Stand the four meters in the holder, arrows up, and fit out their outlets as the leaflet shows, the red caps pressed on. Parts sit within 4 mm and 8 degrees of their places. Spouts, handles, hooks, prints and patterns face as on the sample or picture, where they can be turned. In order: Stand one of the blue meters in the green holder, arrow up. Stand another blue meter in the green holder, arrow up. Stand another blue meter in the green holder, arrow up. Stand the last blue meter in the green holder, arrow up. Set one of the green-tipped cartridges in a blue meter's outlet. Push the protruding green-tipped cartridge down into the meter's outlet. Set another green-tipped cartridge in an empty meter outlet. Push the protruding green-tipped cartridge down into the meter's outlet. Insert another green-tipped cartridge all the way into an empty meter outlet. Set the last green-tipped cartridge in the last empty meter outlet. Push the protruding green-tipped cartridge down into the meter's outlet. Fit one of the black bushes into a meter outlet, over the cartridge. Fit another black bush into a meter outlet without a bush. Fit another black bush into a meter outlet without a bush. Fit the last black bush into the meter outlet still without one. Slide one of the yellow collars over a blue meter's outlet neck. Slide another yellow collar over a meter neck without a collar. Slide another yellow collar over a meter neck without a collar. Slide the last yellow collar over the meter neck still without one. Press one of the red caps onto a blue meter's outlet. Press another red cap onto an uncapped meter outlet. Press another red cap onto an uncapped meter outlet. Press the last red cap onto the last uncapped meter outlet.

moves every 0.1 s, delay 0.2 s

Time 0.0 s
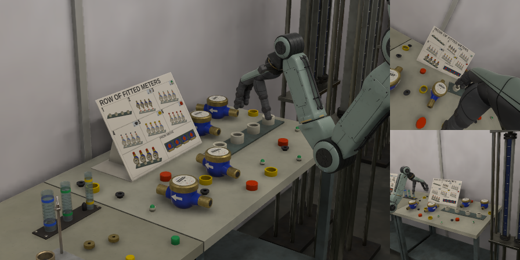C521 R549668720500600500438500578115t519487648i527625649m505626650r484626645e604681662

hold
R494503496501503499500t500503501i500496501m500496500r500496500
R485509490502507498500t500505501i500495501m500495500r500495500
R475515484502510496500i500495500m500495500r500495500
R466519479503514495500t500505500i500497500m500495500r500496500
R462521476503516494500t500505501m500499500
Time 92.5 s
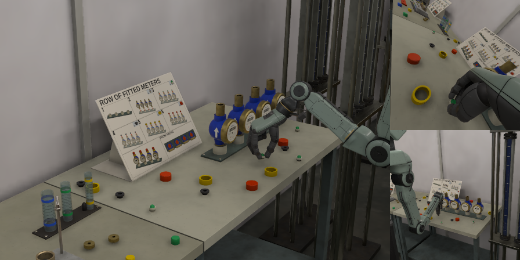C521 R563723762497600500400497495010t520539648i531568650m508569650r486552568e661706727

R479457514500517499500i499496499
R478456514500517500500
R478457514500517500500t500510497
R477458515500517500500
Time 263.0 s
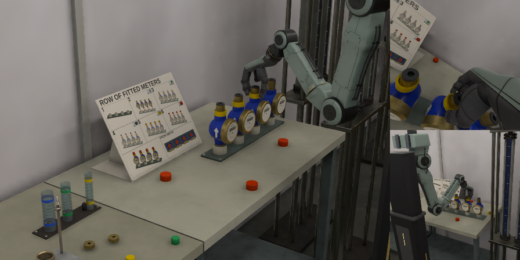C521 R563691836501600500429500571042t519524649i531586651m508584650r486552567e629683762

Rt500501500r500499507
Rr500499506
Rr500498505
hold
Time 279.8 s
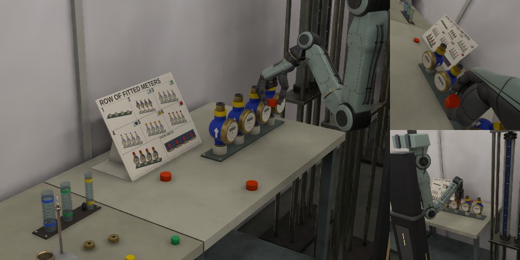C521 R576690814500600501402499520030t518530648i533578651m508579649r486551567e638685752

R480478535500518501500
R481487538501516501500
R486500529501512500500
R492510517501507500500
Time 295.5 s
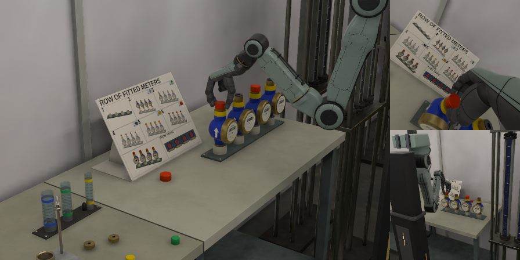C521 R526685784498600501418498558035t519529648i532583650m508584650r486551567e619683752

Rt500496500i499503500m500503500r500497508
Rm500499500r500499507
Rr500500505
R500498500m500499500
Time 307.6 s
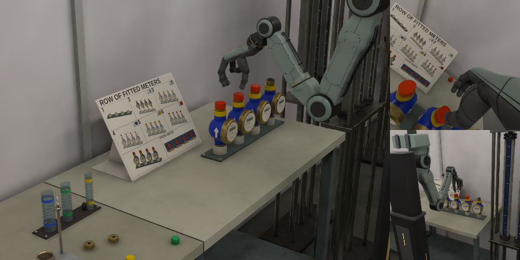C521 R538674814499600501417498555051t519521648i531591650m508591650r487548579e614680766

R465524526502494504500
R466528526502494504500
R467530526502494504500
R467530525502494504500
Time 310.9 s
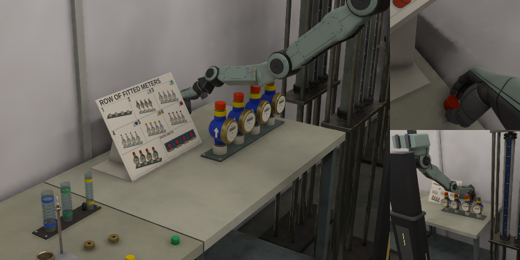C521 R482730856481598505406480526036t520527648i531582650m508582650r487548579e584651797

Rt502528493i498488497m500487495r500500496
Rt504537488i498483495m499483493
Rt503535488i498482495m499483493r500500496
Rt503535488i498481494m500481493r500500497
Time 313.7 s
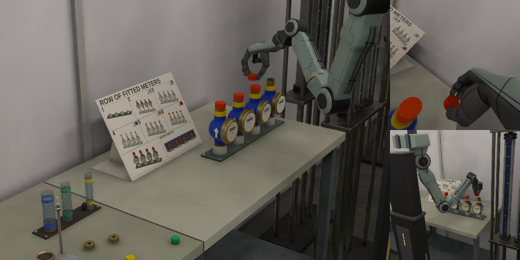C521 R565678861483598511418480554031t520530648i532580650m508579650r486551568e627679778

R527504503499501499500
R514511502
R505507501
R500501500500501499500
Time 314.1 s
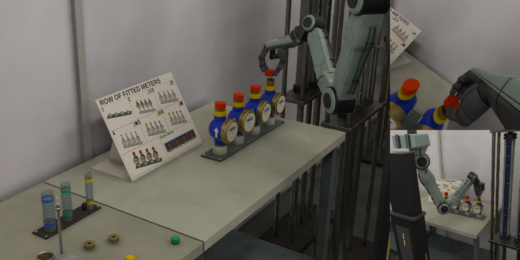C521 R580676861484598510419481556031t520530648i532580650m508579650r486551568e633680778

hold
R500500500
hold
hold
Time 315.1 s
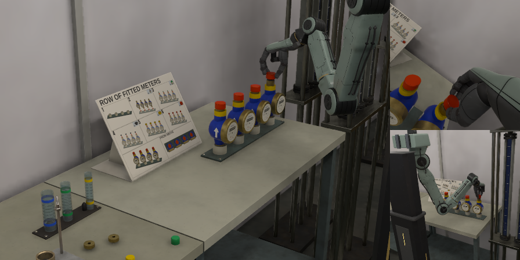C521 R581679861485598510420482557031t520530648i532580650m508579650r486551568e633680776

R500507500
R500507500
R500507500
R500507500
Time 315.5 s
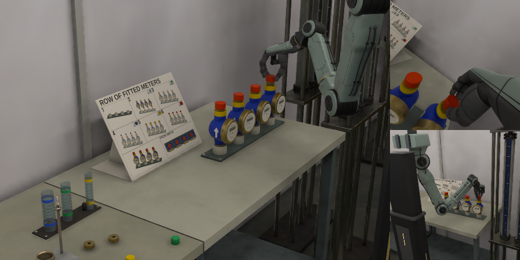C521 R581682862485598510420482557031t520530648i532580650m508579650r486551568e634681775

R500507500
R500508500
R500509500
R500509500
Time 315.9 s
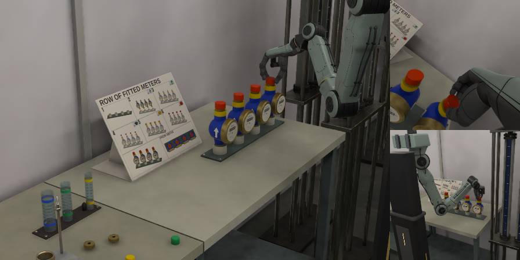C521 R581684862485598511420481557031t520530648i532580650m508579649r486551568e634681773

hold
hold
R499505500
R499502500
R499500501
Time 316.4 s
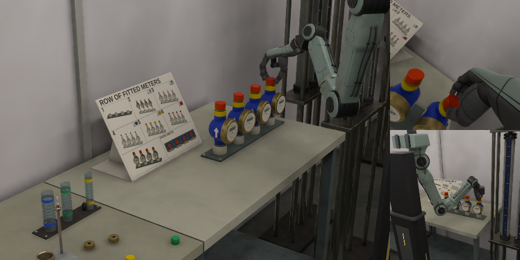C521 R581684861485598511420481557030t520531648i532581650m508580650r486551568e634681773

R499498501
R500498500
R500498500t504533489m499484495
Rt504534488m499484494
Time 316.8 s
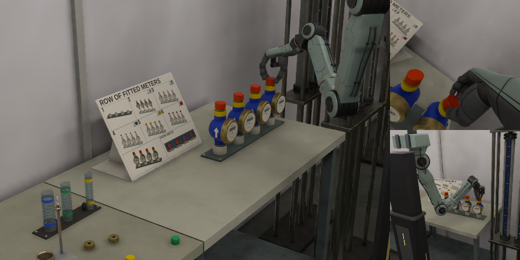C521 R581684862485598510420482557031t520530648i532581650m508580650r486551568e634681774

Rt504536487i496481494m499483493
Rt503528492i497486496m500487495
Rt501510498i499495499m500496499
R500499500t500499500i501500500m501500500
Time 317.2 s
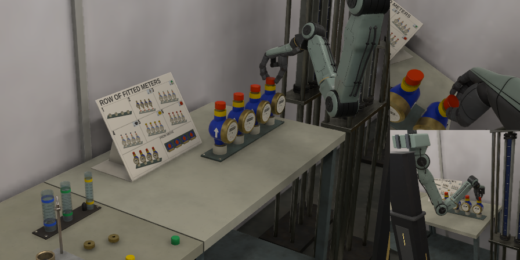C521 R581684862485598510420482557031t520530648i531581650m507579650r486551568e634681774

R500500500i501501500m500501500
Rm500501500
Rt500500499i500501500m500501500
Rt500498500i500503500m500503500
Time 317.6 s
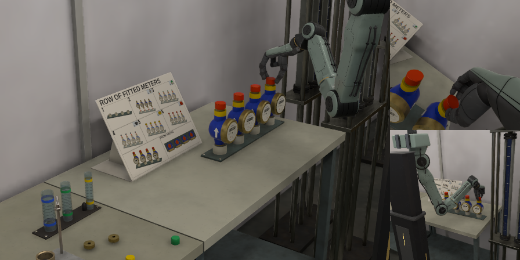C521 R581684862485598510420482557035t520528649i532582650m508581650r486551568e634681774

Rt499494500i499507500m500508499r500499503
Ri499507500m500508499r500498507
Rt500497500i499504500m501505500r500497508
Ri499500500m501501500r500499507
Rr500500505
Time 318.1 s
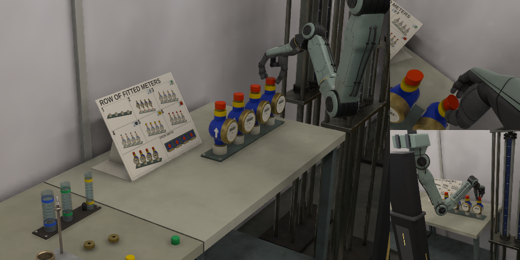C521 R581684862485598510420482557047t519523648i531589650m507588650r487550571e634681774

Rr500500503
R500498500t500501500
R500488499r500500501
R501476501t500498500i500502500m500502500
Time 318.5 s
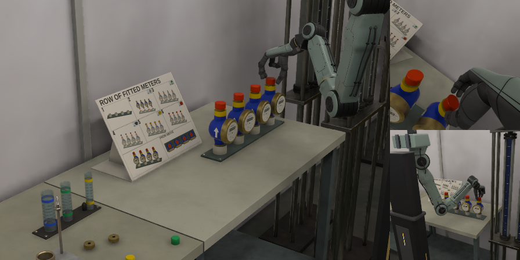C521 R581684862485598510420482557048t520522648i531589650m508590650r487549579e634681774

R505466508t500494500i500506500m500505500
R510461515t500491500i500509500m500509500
R515461521t500490500i500511500m500510500
R517465524t500489500i500511500m500511500
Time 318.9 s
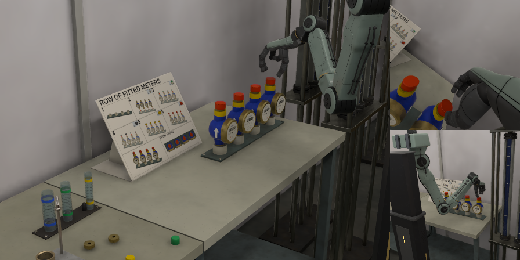C521 R582674863485598511420481557052t520521648i531591650m508592650r487549580e633679780

R514472520
R509480513
R504490507
hold
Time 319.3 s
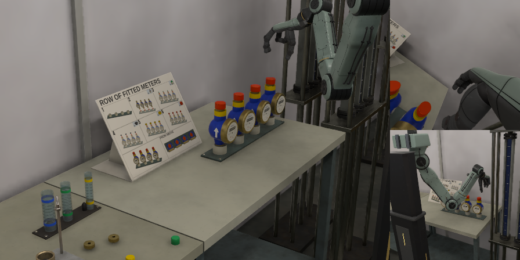C521 R588659872485598510420482557078t520508648i531605650m509605650r487549580e633672796

R500500499
hold
R500500500
hold
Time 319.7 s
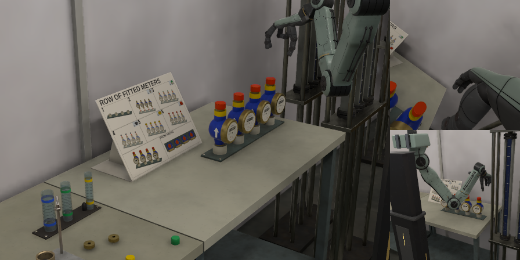C521 R590656874485598510420482557080t520507648i531605650m509606650r487549580e633670799

hold
hold
hold
hold
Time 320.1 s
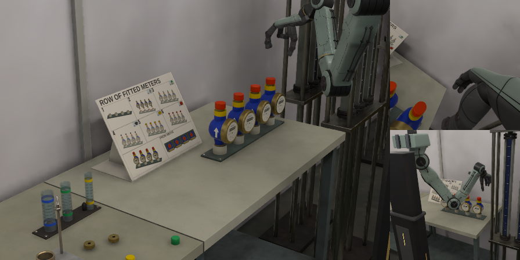C521 R590656874485598510420482557080t520507648i531605650m509606650r487549580e633670799

hold
hold
hold
hold
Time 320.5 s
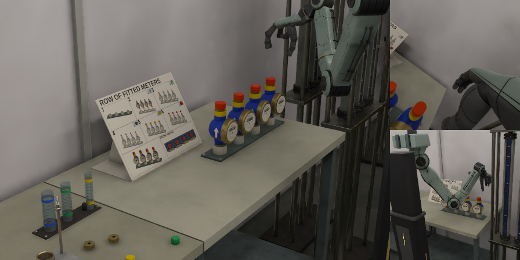C521 R590656874485598510420482557080t520507648i531605650m509606650r487549580e633670799

done
